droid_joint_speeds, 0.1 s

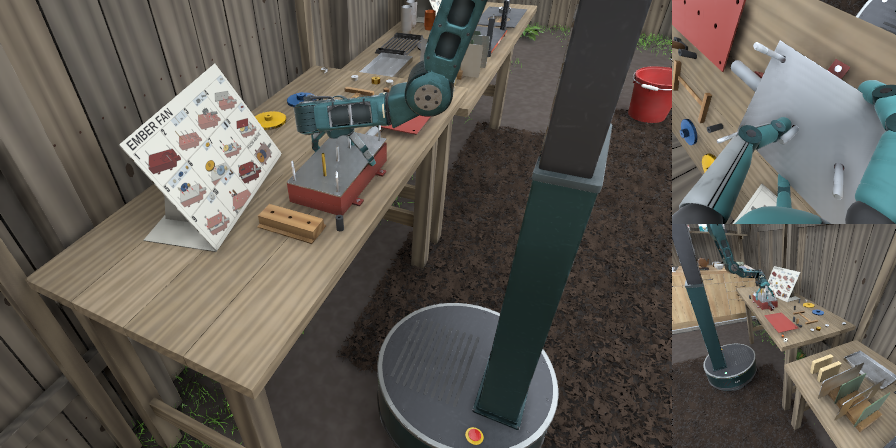R joints -14 8 72 -70 -101 -76, 405 -100 901, 0 -53 -85, 1 85 -53, 106, tips 0 1 152, 80 46 143, -78 45 143. Torso joints 835. Base. Camera -106 886 1543, 39 -66 -64, -89 -46 -6

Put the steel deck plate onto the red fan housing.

[-0.03, 0.07, -0.21, -0.02, 0.01, 0.10, 0.39, 0.000, 0.010, -0.002, -0.015, -0.005, -0.005, 0.000, 0.000, 0.000, -0.001, 0.000, 0.000, 0.00]
